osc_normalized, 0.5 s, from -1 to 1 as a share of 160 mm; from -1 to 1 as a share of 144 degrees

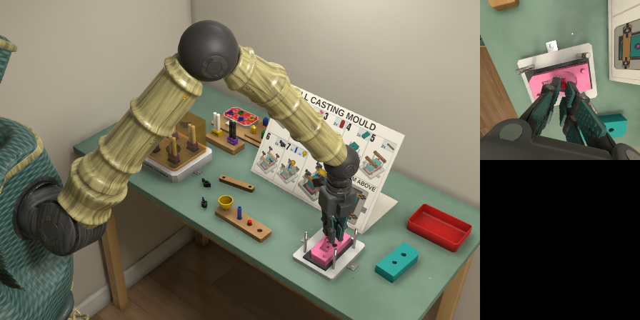R 500 -703 86, 0 0 -100, 74 -67 0, 11. Base. Camera -669 -1052 1230, 70 38 -60, 47 -88 0

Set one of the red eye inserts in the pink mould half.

[0.007, 0.000, -0.121, 0.000, 0.000, 0.000, 0.86, 0.000, 0.000, 0.000]
